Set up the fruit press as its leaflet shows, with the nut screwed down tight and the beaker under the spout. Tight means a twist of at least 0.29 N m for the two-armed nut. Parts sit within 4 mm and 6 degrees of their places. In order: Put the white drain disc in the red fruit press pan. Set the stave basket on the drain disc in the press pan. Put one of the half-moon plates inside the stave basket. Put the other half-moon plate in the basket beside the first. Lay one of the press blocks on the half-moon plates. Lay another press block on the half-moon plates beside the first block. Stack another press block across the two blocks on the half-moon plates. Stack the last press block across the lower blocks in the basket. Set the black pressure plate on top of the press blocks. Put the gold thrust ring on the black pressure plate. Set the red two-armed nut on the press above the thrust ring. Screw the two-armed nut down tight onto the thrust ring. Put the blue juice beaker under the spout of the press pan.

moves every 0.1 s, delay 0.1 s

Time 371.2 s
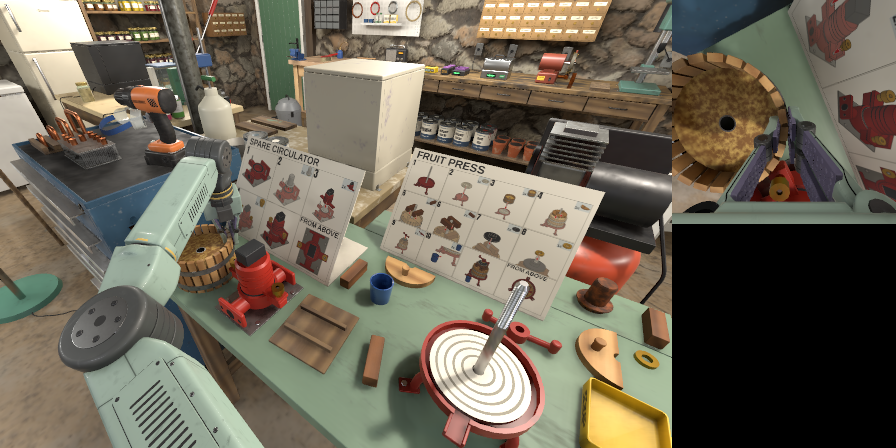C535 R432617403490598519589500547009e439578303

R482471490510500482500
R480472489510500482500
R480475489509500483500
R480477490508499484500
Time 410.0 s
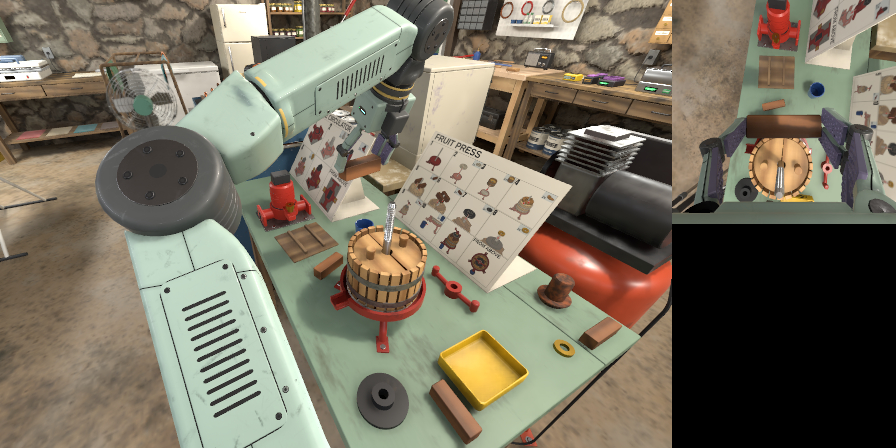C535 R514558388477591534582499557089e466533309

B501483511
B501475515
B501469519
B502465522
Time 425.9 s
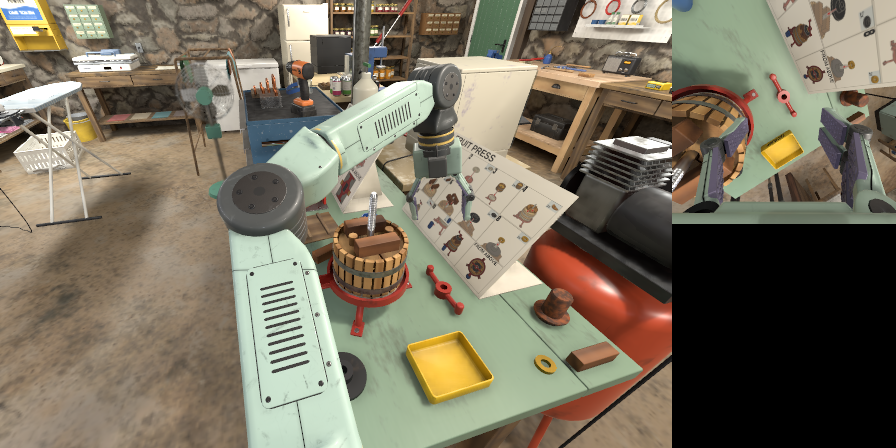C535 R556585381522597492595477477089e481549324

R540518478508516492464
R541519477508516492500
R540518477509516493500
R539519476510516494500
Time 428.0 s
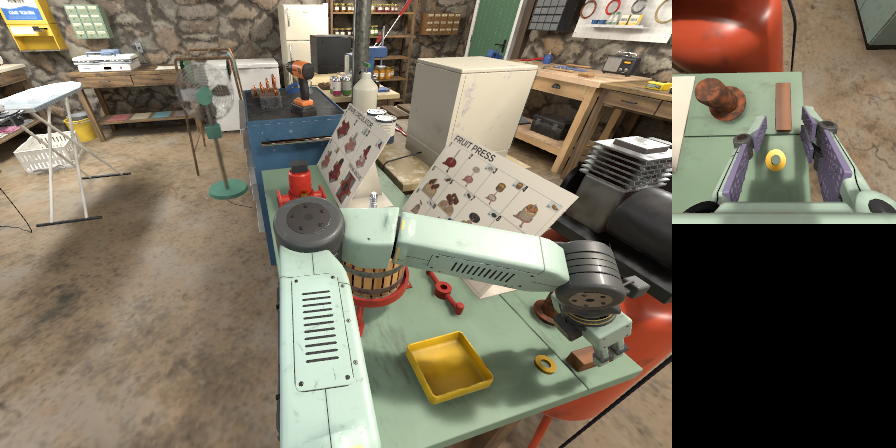C535 R616619328556582515525500403044e492564332

R502514501
R504527502499499500500
R505530503
R504524502500499500496
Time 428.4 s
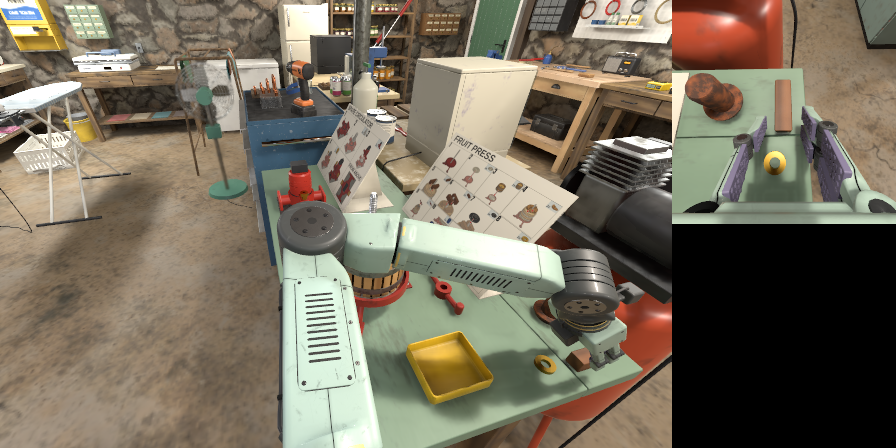C535 R617624329556582514525500403044e493567333

R503517501500500500500
R502513500500500500460
R502508500500500500460
R501503500
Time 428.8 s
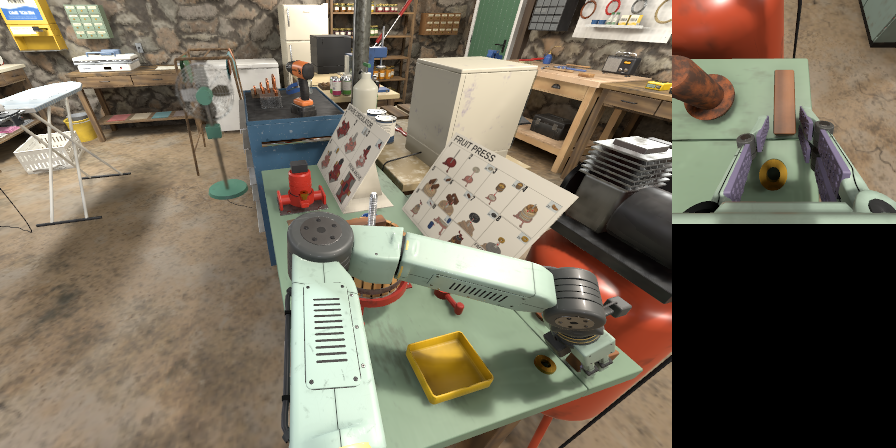C535 R618632329556582514526499403036e495572334

hold
hold
R495485501499496502500
R488470502497492503500
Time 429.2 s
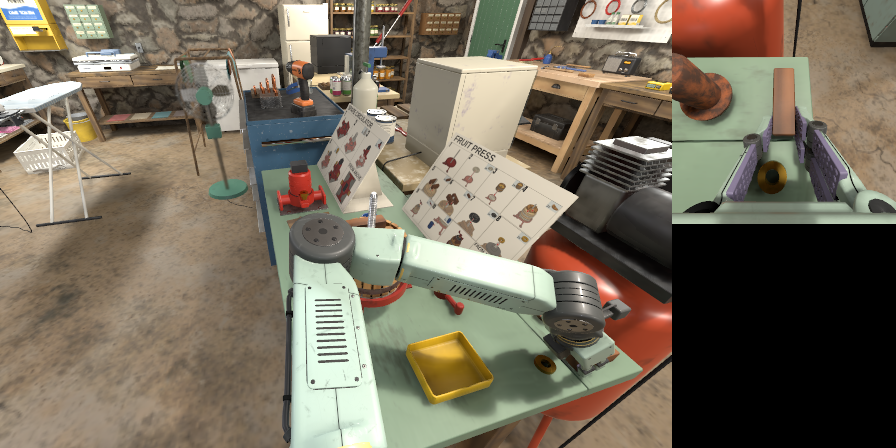C535 R619633329556582514525500403028e496572334

R478464503496488504500
R470468504496484505500
R466469505496482505500
R465471505496482505500
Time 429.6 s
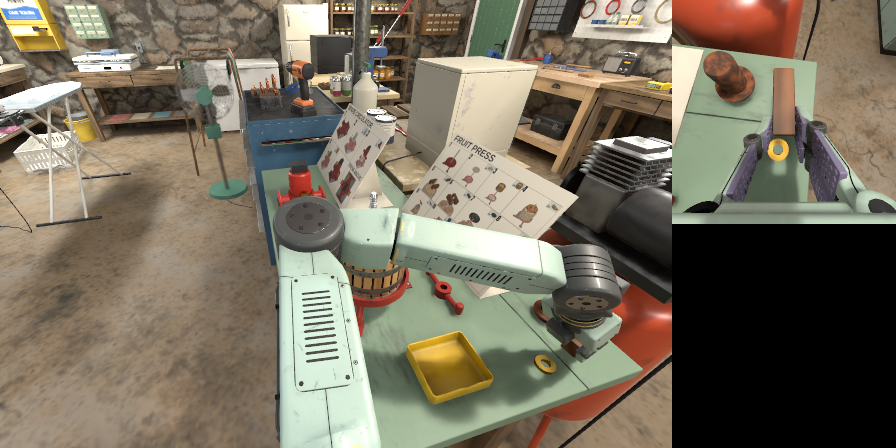C535 R610620330548585519541497409027e491563332

R464471506497481505500
R464473505497481505500
R464473505498482504500e482490491
R464472505499482504500e482494492
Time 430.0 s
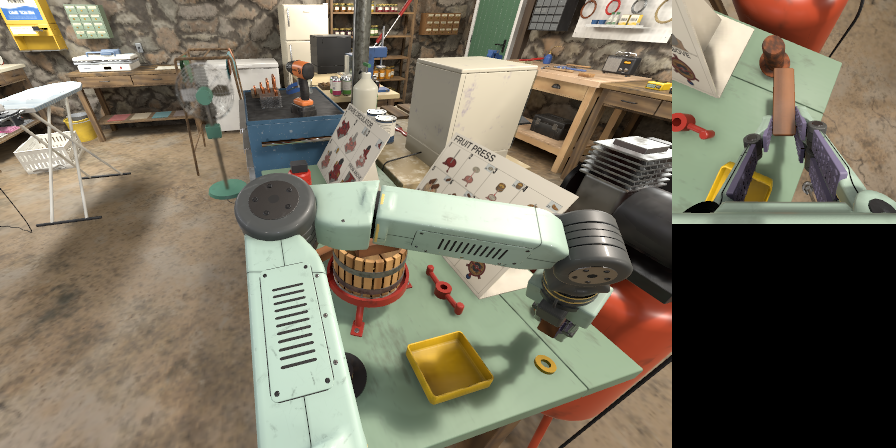C535 R595608332537589526564496423027e483552326

R463472506499481503500e484496492
R463472506499480503500e485498493
R462473508500480503500e484493490
R463475510501481503500e486494491
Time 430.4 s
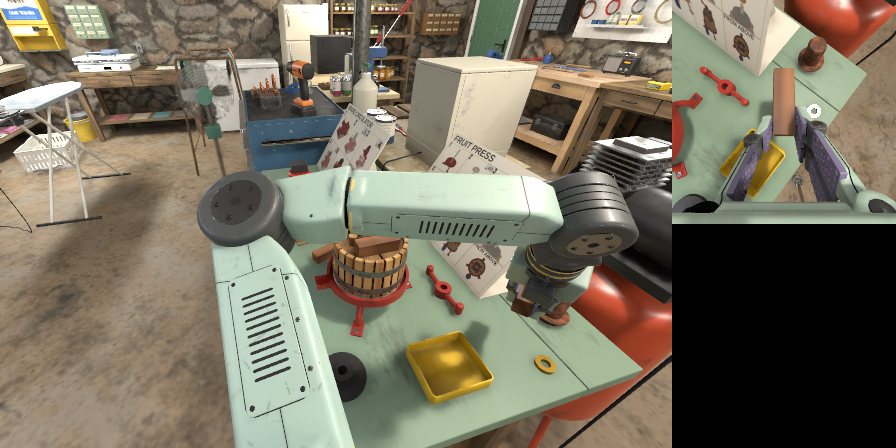C535 R582598334527591533580498440027e475551323

R463476513502481502500e486499493
R463478516502481502500e485497491
R462481521503480502500
R463483523504481501500
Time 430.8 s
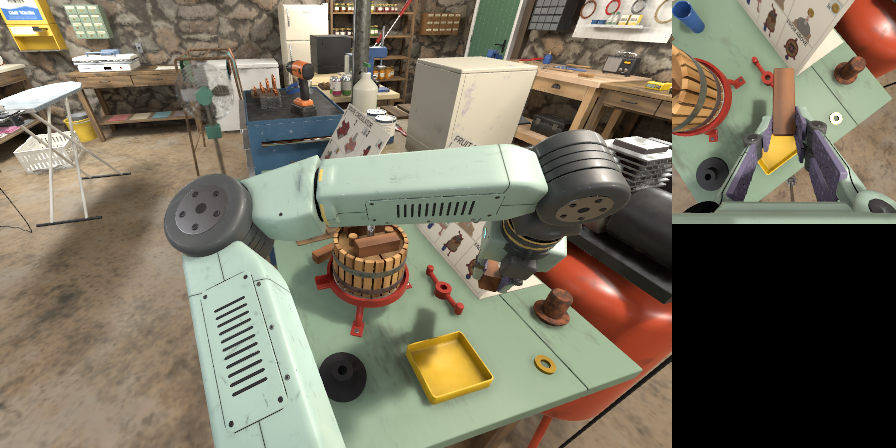C535 R564586340513591540595501468027e468549319

R463486527504481500500
R464489530505481500500
R466492531506481500500
R467492532506481500500
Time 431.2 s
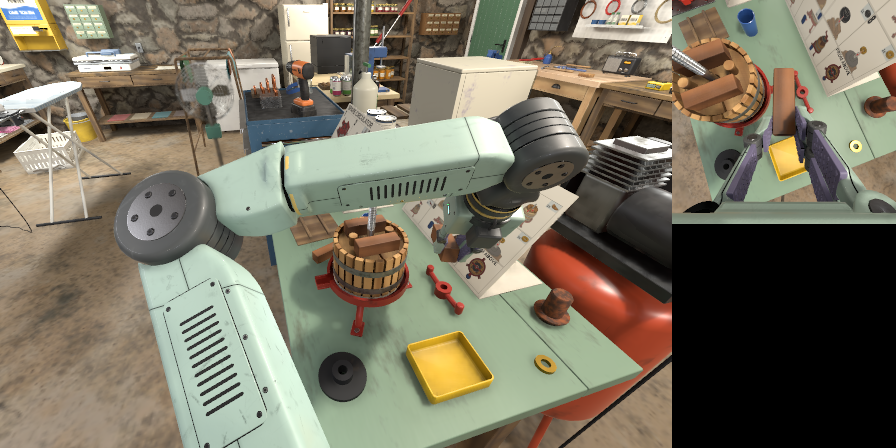C535 R549580350500588547600503494027e461545313

R470493530506483500500
R471494529506485499500
R477496524506488499500
R482497518505490499500e496501498
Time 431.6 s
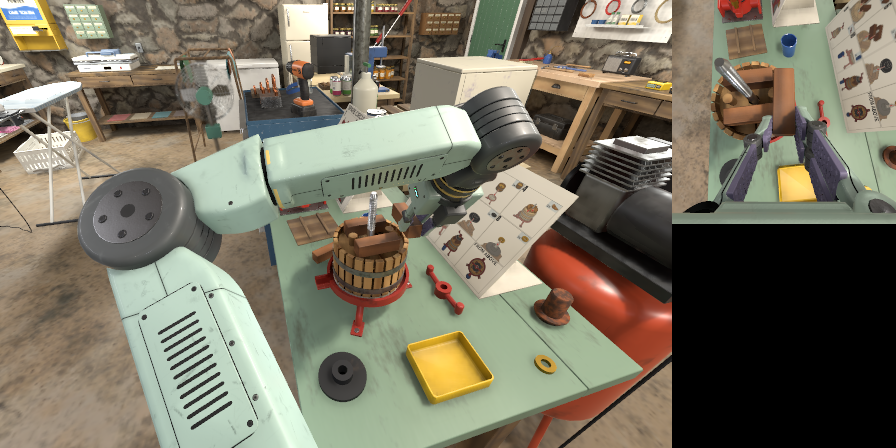C535 R536578363489584552598501519027e457543309

R490498510
hold
hold
hold
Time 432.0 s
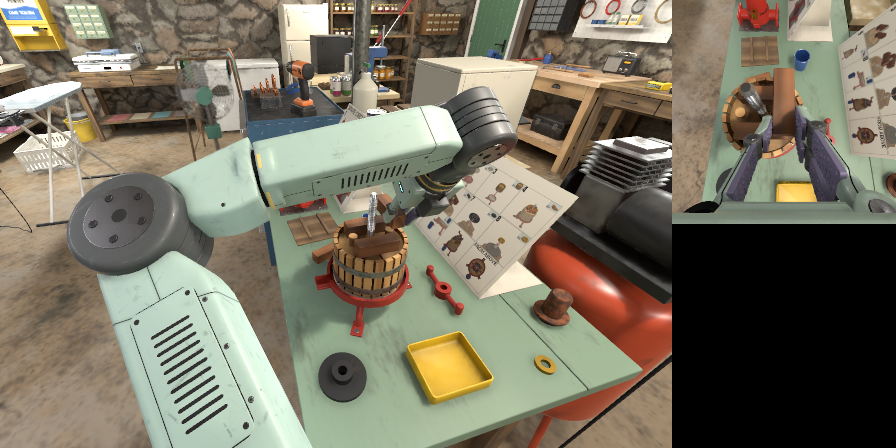C535 R531577368485582555596499528027e456544308

R497505498501499501500
R493510497
R494511498
R497510499
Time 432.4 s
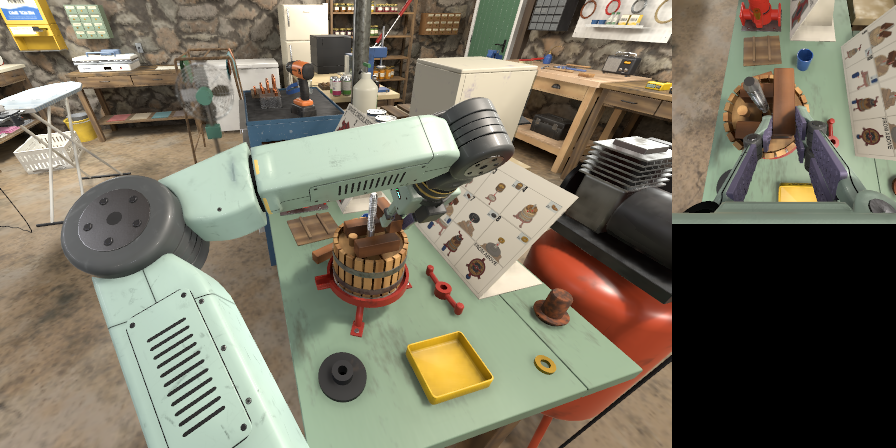C535 R529580367483581555596500529027e455544308

R500509500
R500509500
hold
hold
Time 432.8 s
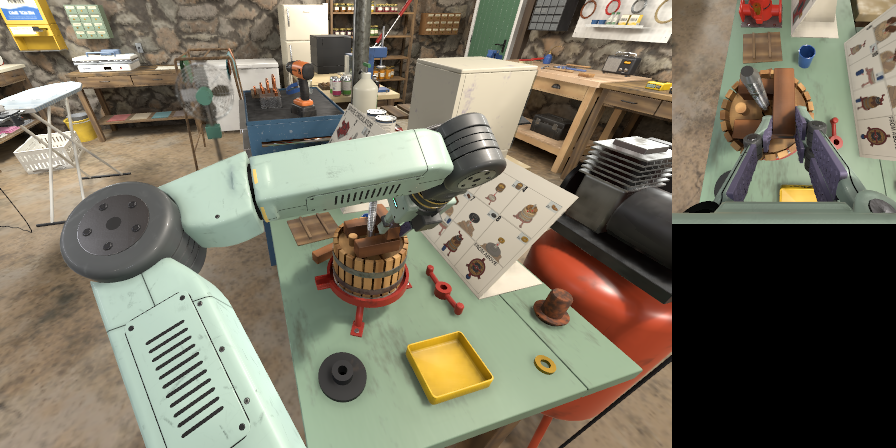C535 R529583367483582555596500529027e454546308

hold
R500500500500500500514
hold
hold
hold
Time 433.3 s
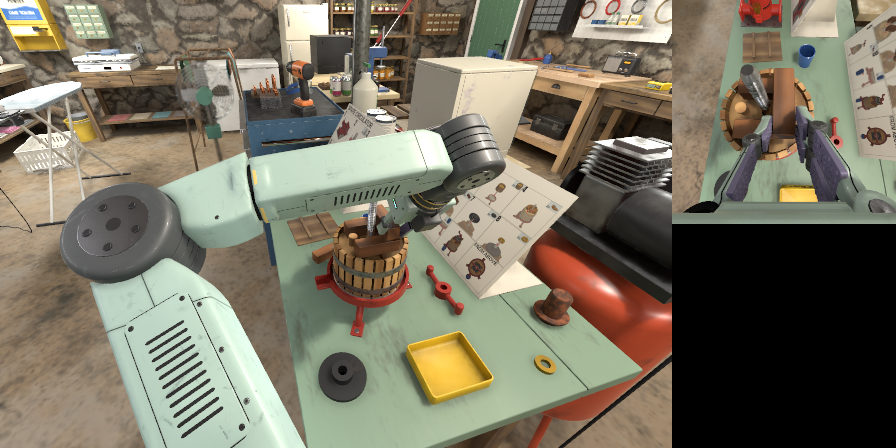C535 R529583367483582555596500529032e453546308

hold
hold
R500491500
R499474500499500499500
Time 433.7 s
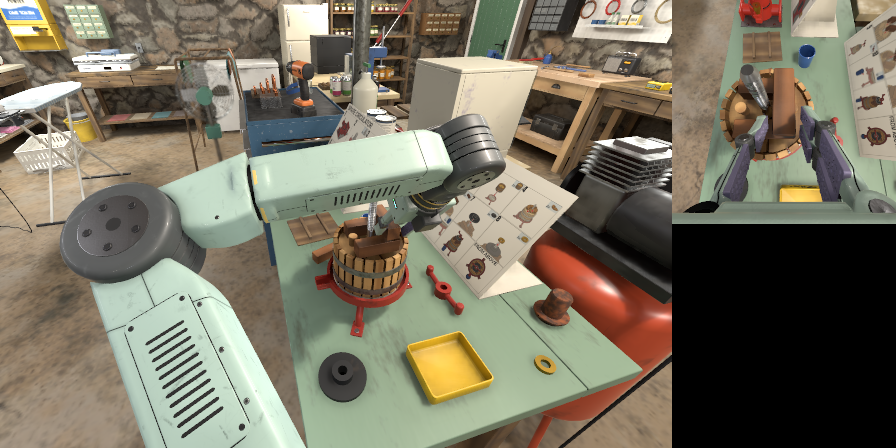C535 R529583367483582555596500529041e453546308

R492463503496498497500
R479464510493496496500
R469475520492495495540
R464493531491495495540
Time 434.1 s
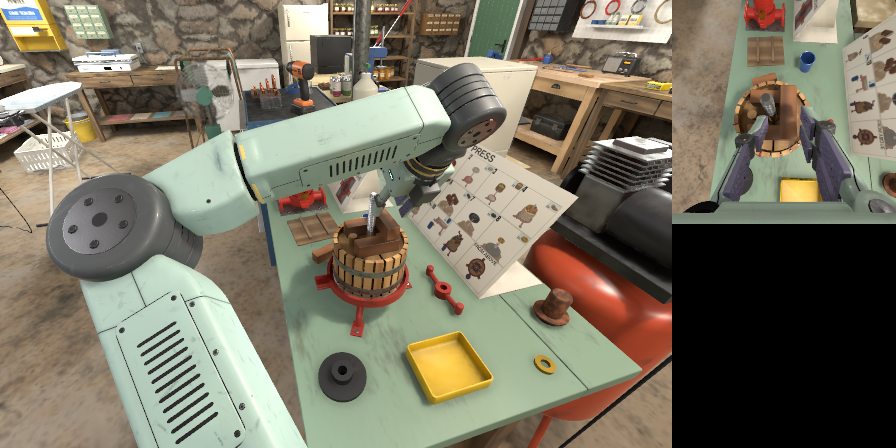C535 R525571369485585551595498531041e453543306

R463507537491495495540
R464513540491495495540
R465516540492495495540
R467520539492495496540
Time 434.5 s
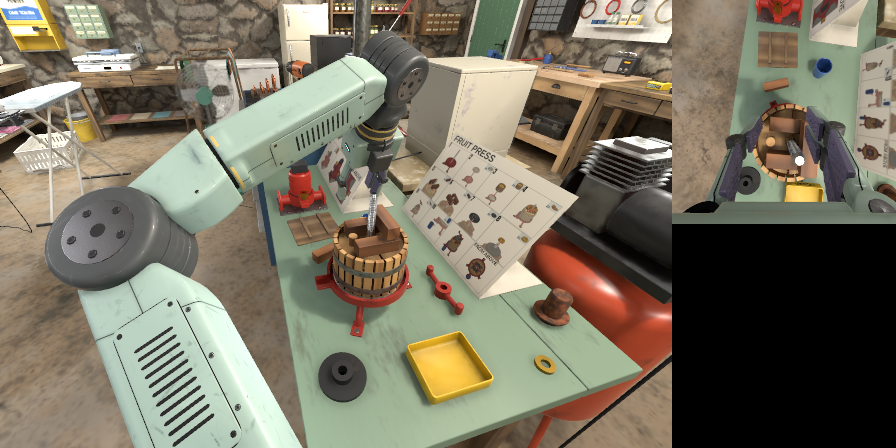C535 R510571383489592537592496538060e452547306

R470527537492495496540e509519517
R476534534492495496500
R482543530492494497500
R489548525492494497500
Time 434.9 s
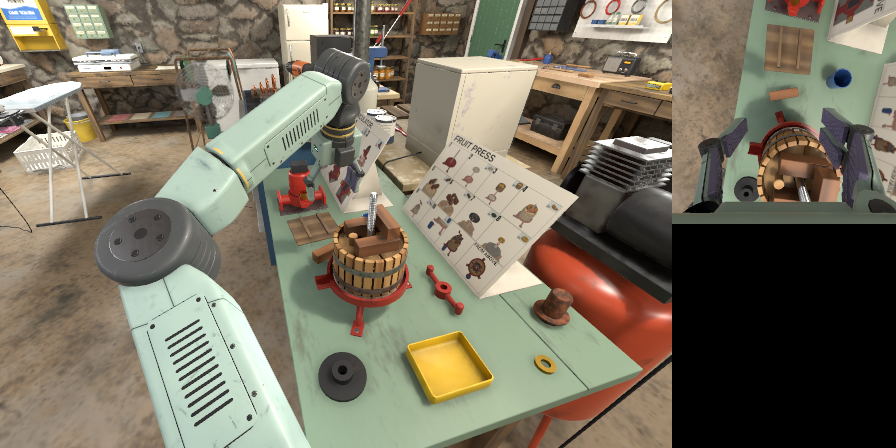C535 R498581398493597524589495546095e455554313

R495551518492494497500
R499553513491495497500
R502551511492495497500
R503546509493495498500
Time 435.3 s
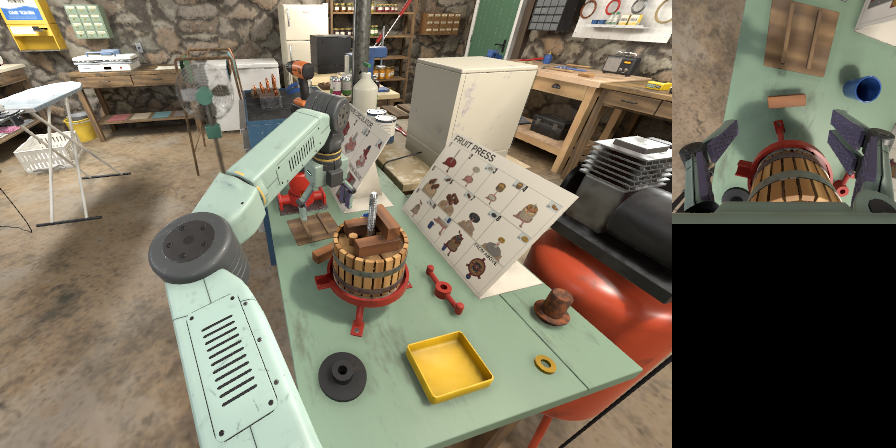C535 R495602406497599511585497553109e461564320

R502537507494496499500
R502528505496497499500
R501519504497498499500
R500508502
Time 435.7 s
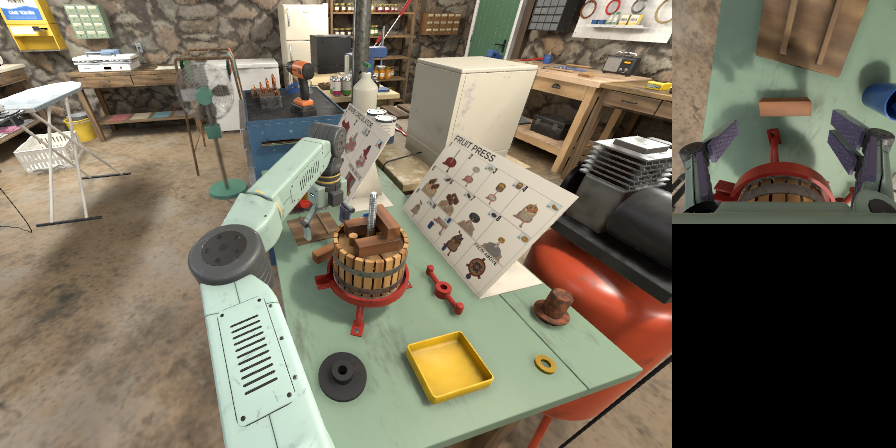C535 R496618409499600501581500558109e467571325

hold
hold
hold
R500514500
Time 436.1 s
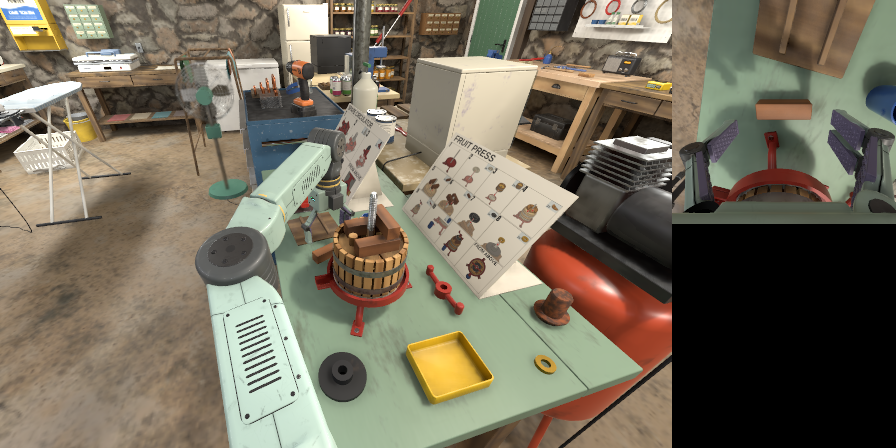C535 R496620410499600500581501559109e468573325

R500528500501500499500
R500532500
R499525500500500500494
R500518500500500500500
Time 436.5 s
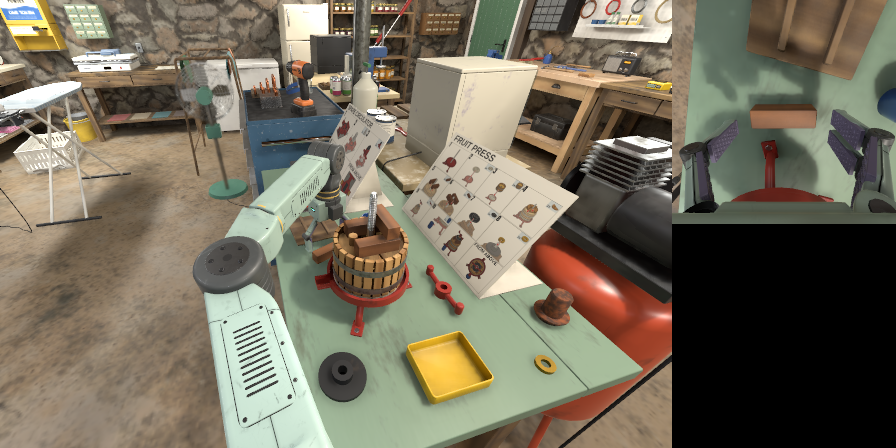C535 R496629410500600500581500559109e466577325

R500514500500500500460
R500508500500500500460
R500503500500500500460
R500501501501500500460
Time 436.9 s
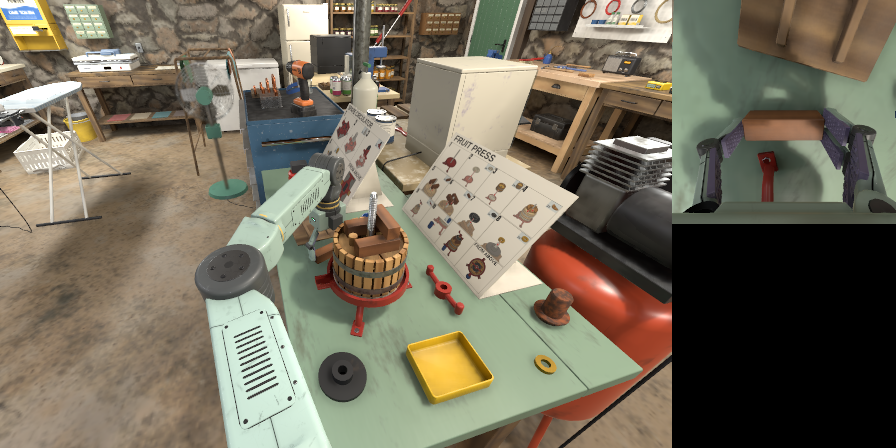C535 R496635410500600500581500559090e466580325

R500501501500500500490
R500501500500500500490
R500501500500500500490
hold
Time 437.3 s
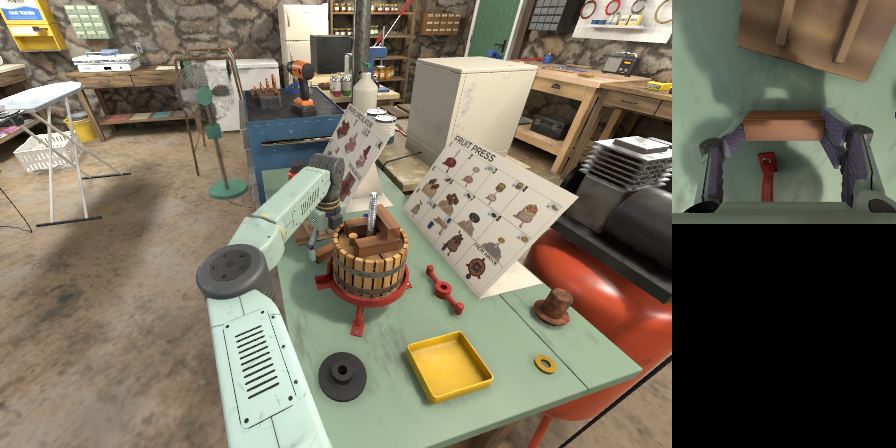C535 R496635410500600500581500559089e466580325

hold
R499487499500504500500
R498474497500510500500
R496467495500515500500
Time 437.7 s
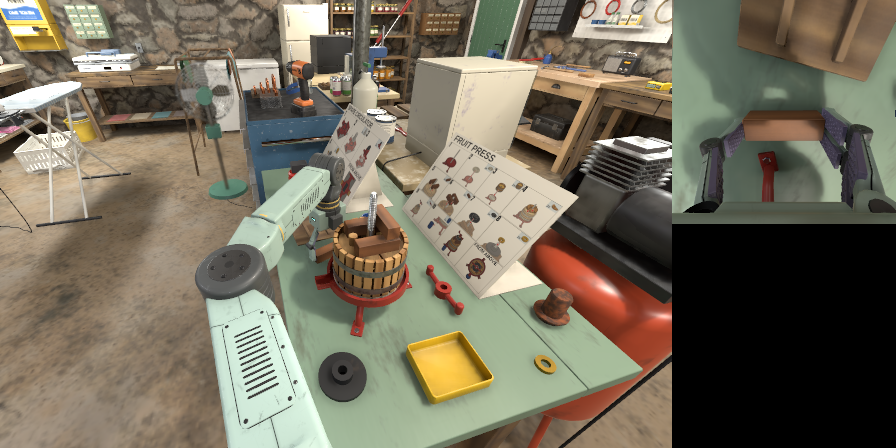C535 R496634410500600500582500557089e466579325

R494470492500518500500
R494472492500519500500
R493472491500520500500
R493472490499520500500
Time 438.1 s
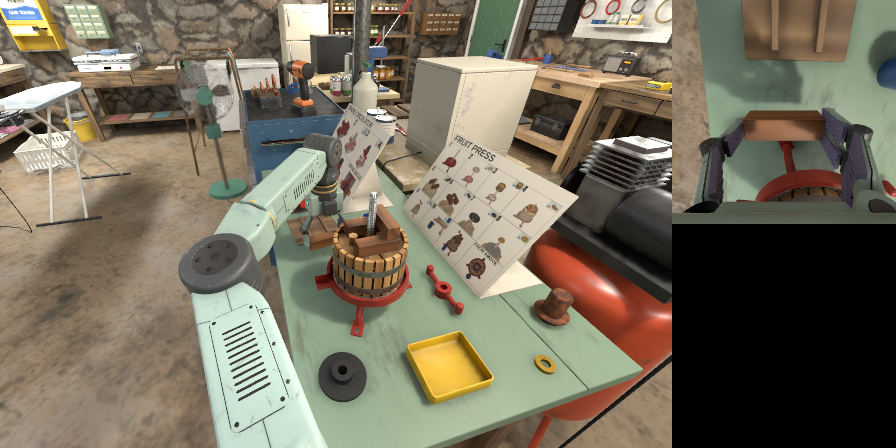C535 R493621407500600501593500536089e463573323

R493473490499519500500
R492473491500519500500
R493473490500520500500
R493473490500520500500e495483494
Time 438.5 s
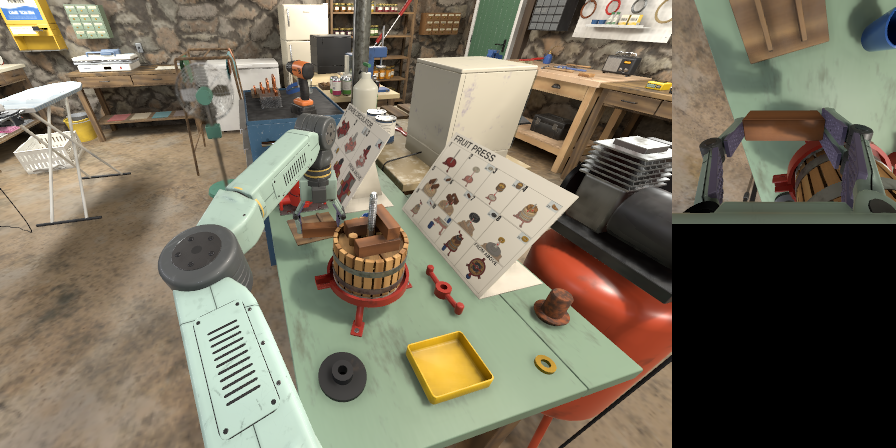C535 R490609403500600501600500508089e460567320

R493474490499519500500e496481492
R494474489499519500500
R495474488500519500500
R497474487500519500500e495480490
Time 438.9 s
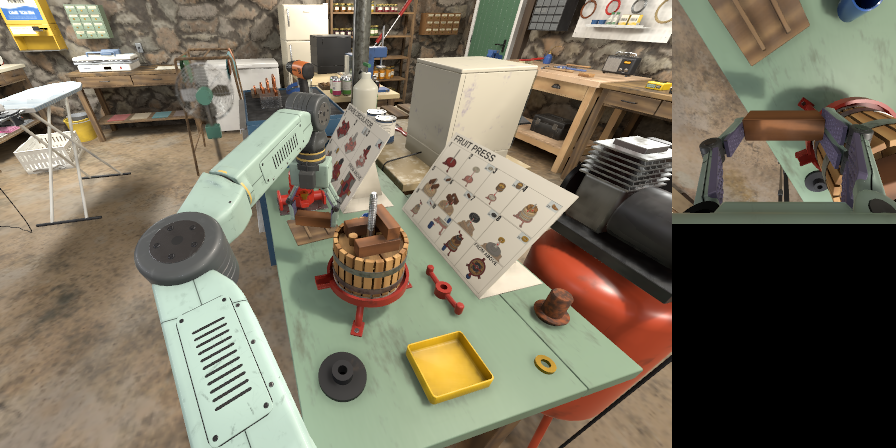C535 R488598399500600500598500479089e457560317

R500475486500519500500e496478489
R503476484499519500500
R507478483499519500500
R511481482499519500500
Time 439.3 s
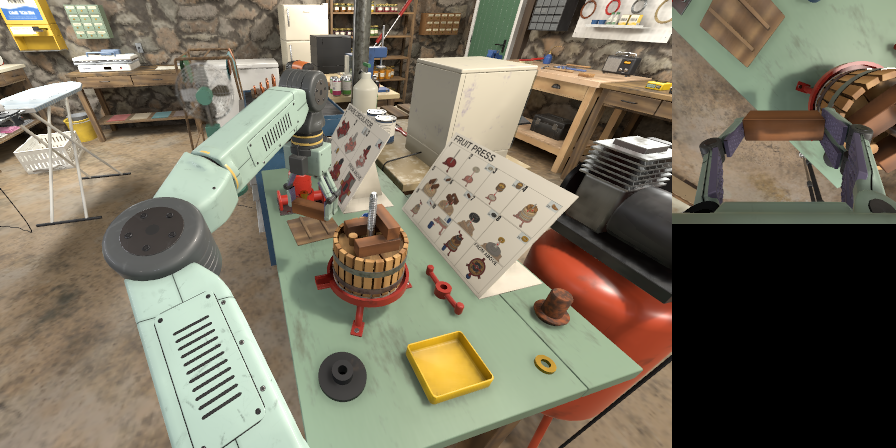C535 R487588393500600500588500453089e455553312

R515485480500520500500
R518489481500520500500
R520492481499520500500
R522495482499519500500
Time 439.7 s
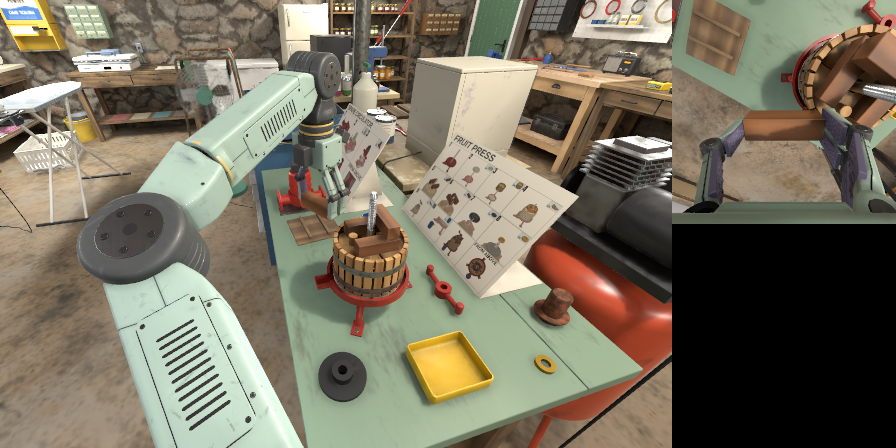C535 R493581385500600501571500429089e453550309

R523497482500519500500
R523498482500519499500
R523498482499519499500
R521498484499518500500
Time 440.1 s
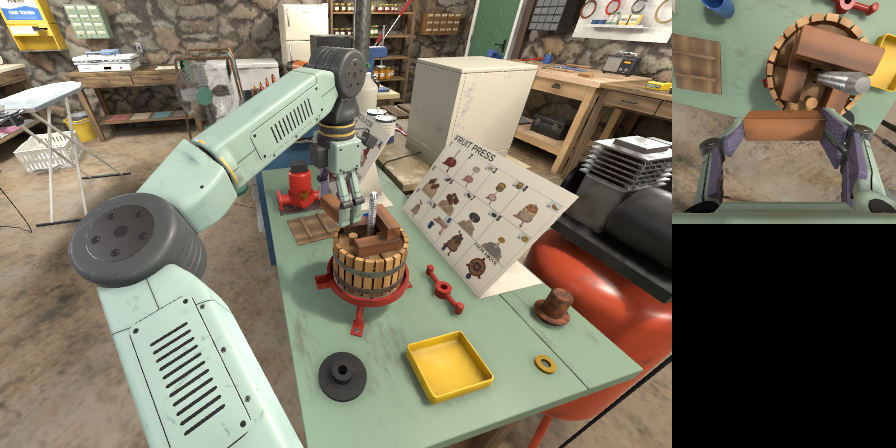C535 R503579377500600501548501412089e452550309

R519498486500516500500
R511499491500509500500
R504499497
hold
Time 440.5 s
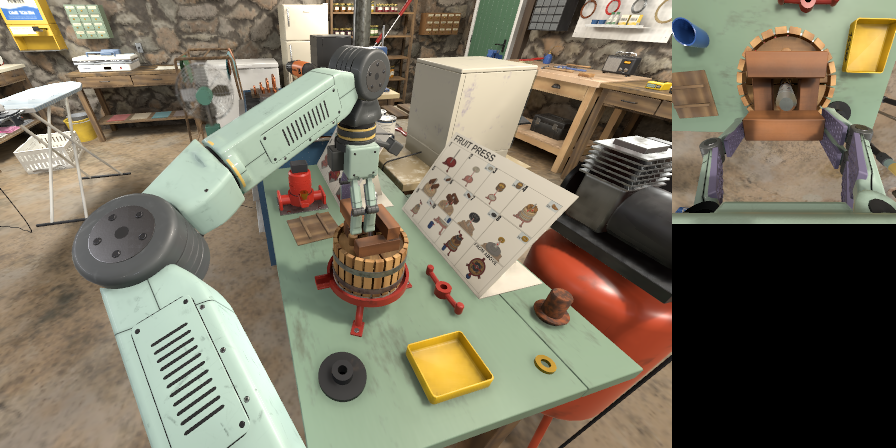C535 R510579372500600500529500404089e453550309

R500500500
R500501500
R504505501500501500500
R508510502
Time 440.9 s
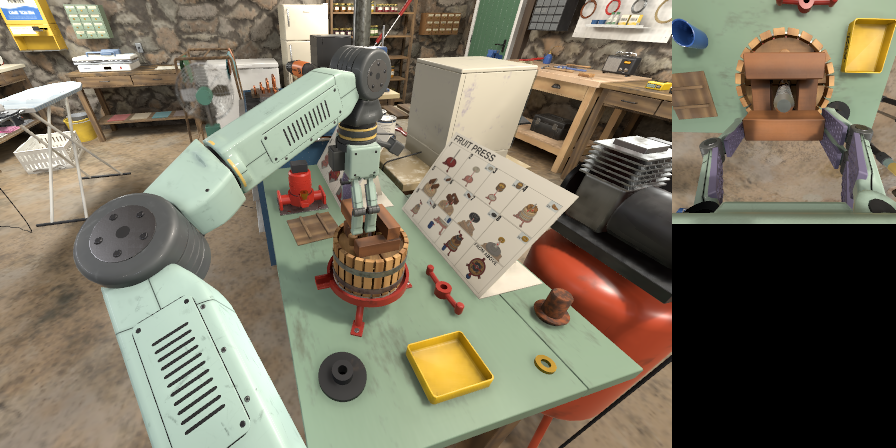C535 R510579372500600500529500404089e453550309

R507512502
R503510501e499499499
R501509500e497495495
R500508500e498494495
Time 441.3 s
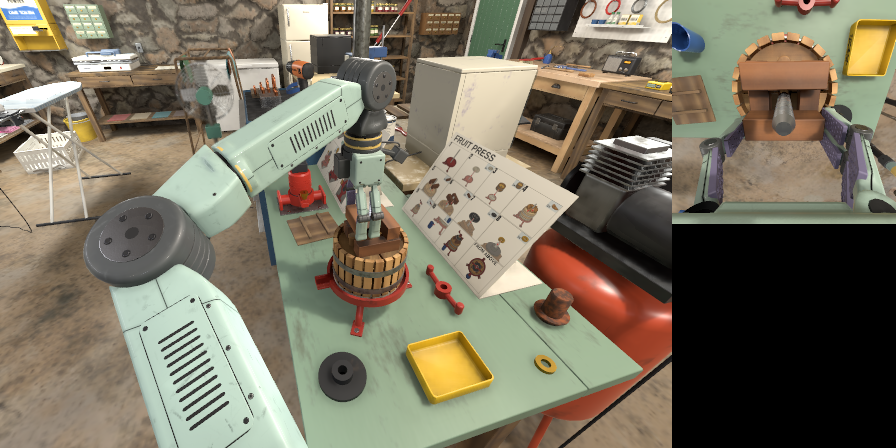C535 R513583372500600500528500404089e454551310

Re498496496
hold
hold
hold
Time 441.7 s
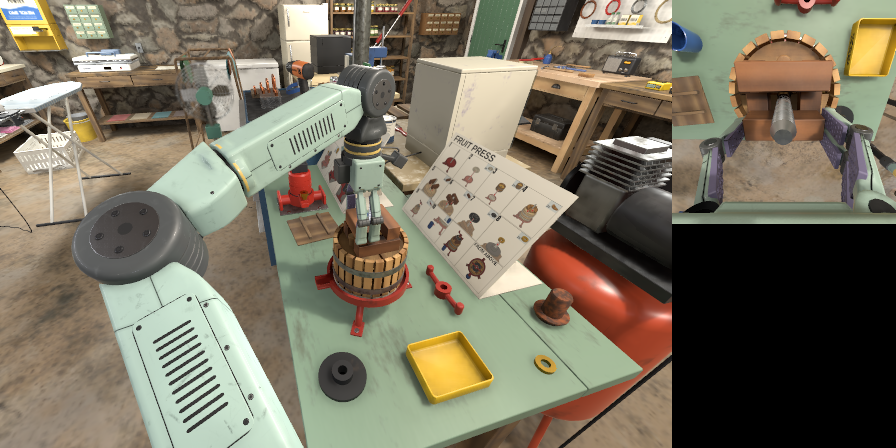C535 R513585372500600500528500404089e453549309

R500501500500500500514
hold
hold
hold
R500500500
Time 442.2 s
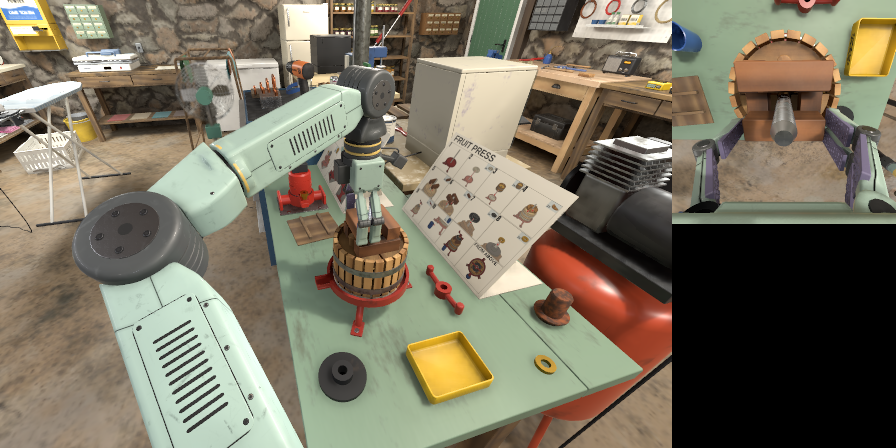C535 R513585372500600500528500404101e453549309

hold
R498491499500500499500
R495475497500500498500
R485470488501501497500
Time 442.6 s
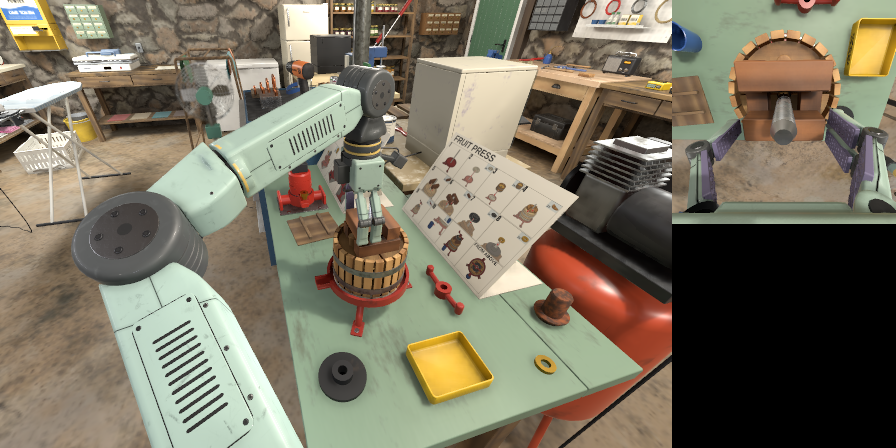C535 R512584372501600500528500404103e453549309

R471480476501502495500
R464498466501502493460
R468513461501502491460
R480525460501503491460e461517454
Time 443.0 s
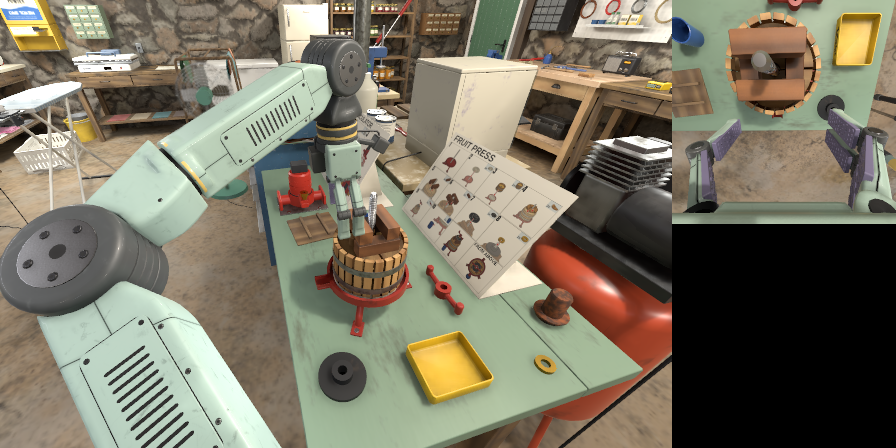C535 R502576363508600502526500403103e443549299

R491535460501503492500e466519455
R500540460501503492500e472527462
R505543462501502492500
R506544462501502492460
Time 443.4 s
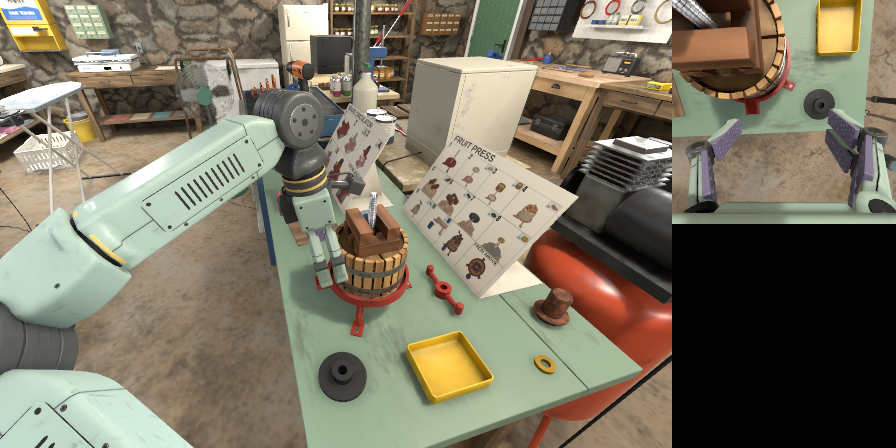C535 R497589347519598504522500402101e428558281

R507543463501503492463
R506541465501503492500
R506536469501502492500
R505530474501501494500
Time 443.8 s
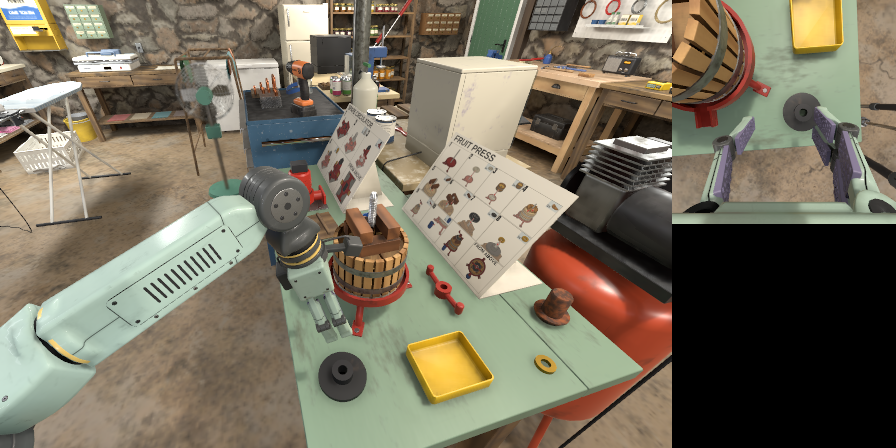C535 R500607332530595506519500402069e421575267

R504522480500501496500
R502515486500501497500
R501506495
R500502499
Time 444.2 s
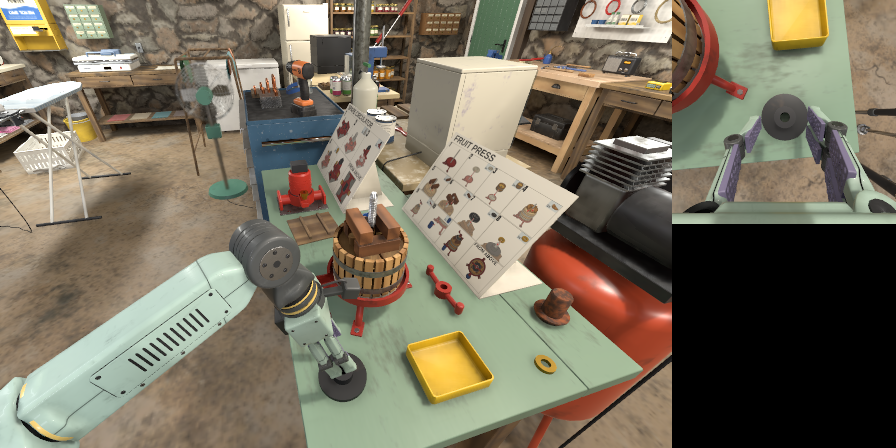C535 R502617323537593507517500402058e419586257

hold
hold
hold
R502514501
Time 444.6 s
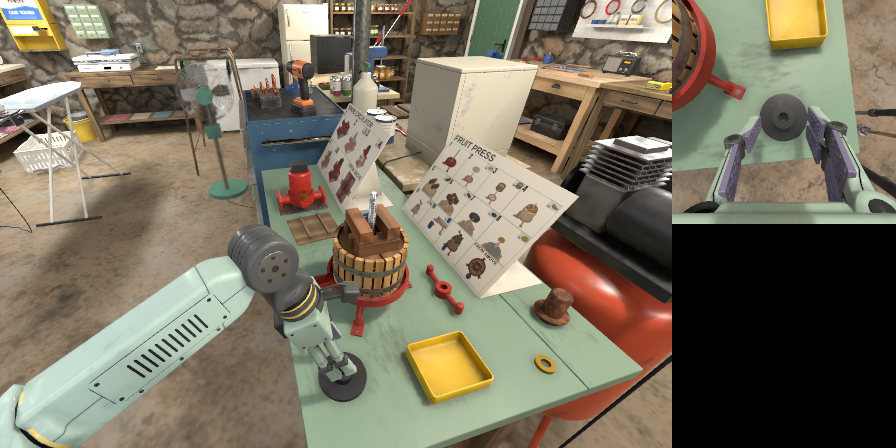C535 R502617323537593506517500402058e418586256

R504528501
R504530501
R503524501500500500494
R502517500
